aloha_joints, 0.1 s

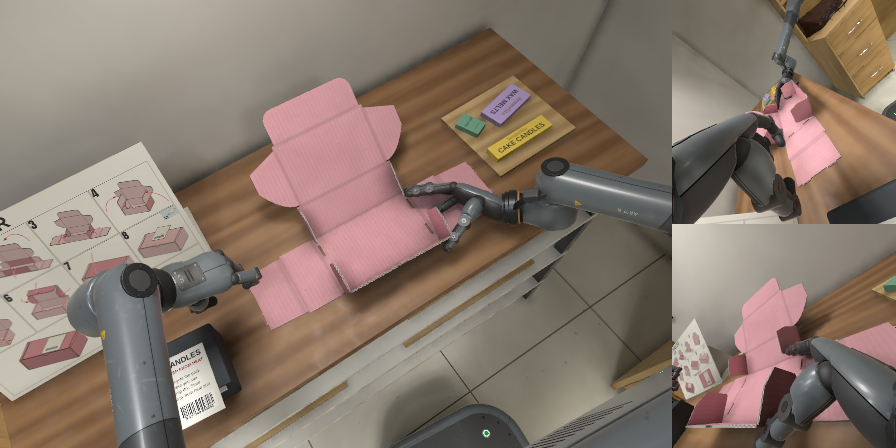R joints 11 45 -39 87 138 -25 -16, 507 -95 36, -6 96 -28, 99 3 -11, 96, tips 18 -16 121, 30 118 118, 6 137 115, -12 39 105. L joints 8 42 -2 99 85 -81 -75, 515 287 112, 17 -14 -98, -11 98 -16, 29, tips 17 -16 108, 27 -77 109, 6 -44 75, -13 -40 66. Torso joints 762. Base. Camera 158 201 858, 46 -15 -88, -43 -90 -7
[0.135, 0.729, -0.039, 1.723, 1.482, -1.410, -1.306, 0.30, 0.017, -0.016, 0.108, 0.027, -0.077, 0.109, 0.006, -0.044, 0.075, -0.013, -0.040, 0.066, 0.197, 0.791, -0.686, 1.512, 2.408, -0.438, -0.285, 1.00, 0.018, -0.016, 0.121, 0.030, 0.118, 0.118, 0.006, 0.137, 0.115, -0.012, 0.039, 0.105, 0.762, 0.000, 0.000, 0.000]

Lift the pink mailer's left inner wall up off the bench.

[0.208, 0.688, -0.144, 1.645, 1.427, -1.405, -1.248, 0.30, 0.017, -0.016, 0.108, 0.027, -0.077, 0.109, 0.006, -0.044, 0.074, -0.013, -0.040, 0.067, 0.196, 0.777, -0.686, 1.492, 2.410, -0.450, -0.286, 1.00, 0.019, -0.014, 0.122, 0.030, 0.118, 0.118, 0.006, 0.137, 0.115, -0.012, 0.040, 0.106, 0.762, 0.000, 0.000, 0.000]
